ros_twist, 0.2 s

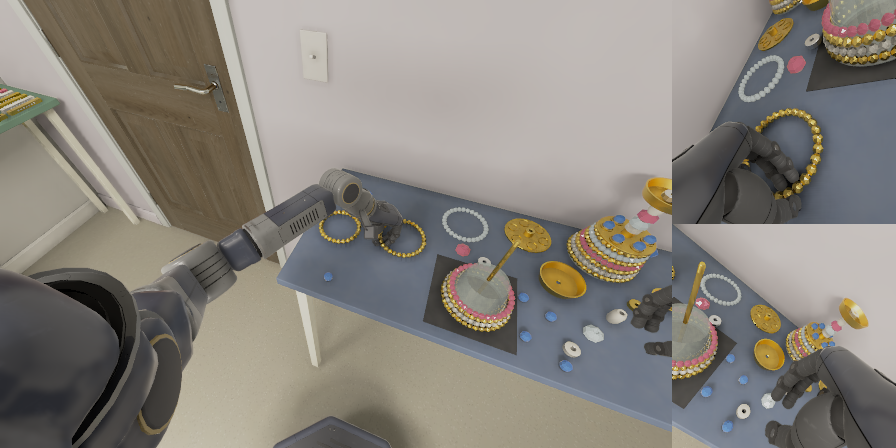R 402 -329 215, 0 0 -100, 100 0 0, 19, tips 15 30 125, 24 64 125, 7 64 125, -10 40 66, -21 39 60. L 582 80 15, 0 0 -100, -64 77 0, 10, tips 14 -32 124, 24 -57 125, 6 -57 126, -10 -41 66, -21 -39 59. Base. Camera 105 27 630, 60 23 -76, 36 -93 0

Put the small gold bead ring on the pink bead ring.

right_twist: {linear: {x: 0.000, y: 0.000, z: 0.000}, angular: {x: 0.00, y: 0.00, z: 0.00}}
right_gripper: {position: 0.019}
right_thumb: {thumb_x: 0.000, thumb_y: 0.000, thumb_z: 0.000}
right_index: {index_x: 0.000, index_y: 0.000, index_z: 0.000}
right_middle: {middle_x: 0.000, middle_y: 0.000, middle_z: 0.000}
right_ring: {ring_x: 0.000, ring_y: 0.000, ring_z: 0.000}
right_little: {little_x: 0.000, little_y: 0.000, little_z: 0.000}
left_twist: {linear: {x: 0.000, y: 0.000, z: 0.000}, angular: {x: 0.00, y: 0.00, z: 0.00}}
left_gripper: {position: 0.000}
left_thumb: {thumb_x: 0.010, thumb_y: -0.070, thumb_z: -0.031}
left_index: {index_x: -0.009, index_y: 0.031, index_z: -0.012}
left_middle: {middle_x: 0.000, middle_y: 0.028, middle_z: -0.014}
left_ring: {ring_x: 0.000, ring_y: 0.000, ring_z: -0.015}
left_little: {little_x: 0.002, little_y: 0.000, little_z: -0.008}
cmd_vel: {linear: {x: 0.000, y: 0.000}, angular: {z: 0.00}}
